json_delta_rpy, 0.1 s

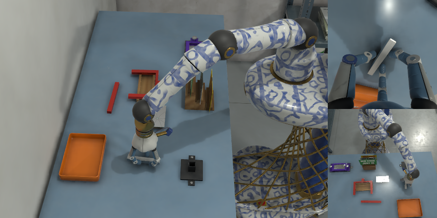R 588 304 20, 0 -1 -100, 9 100 -1, 34, tips 0 -25 146, 22 13 146, -22 13 146. Base. Camera 469 1304 1296, 4 -70 -71, -100 -6 0

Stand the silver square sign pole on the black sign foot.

{"arm": {"position": {"x": 0.1, "y": 0.1, "z": -2.4}}}
